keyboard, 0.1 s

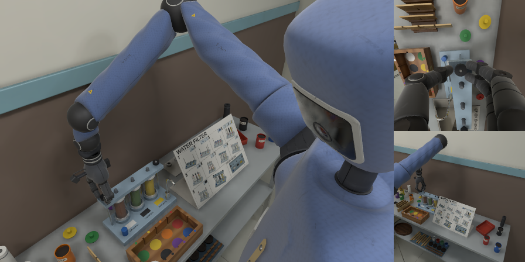R -335 757 634, 1 100 0, -68 1 74, 26, tips 0 -25 176, 15 23 177, -15 24 177. Base. Camera 1822, 1 58 81, 100 -2 0

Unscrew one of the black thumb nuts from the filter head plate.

> w1 e11 z2
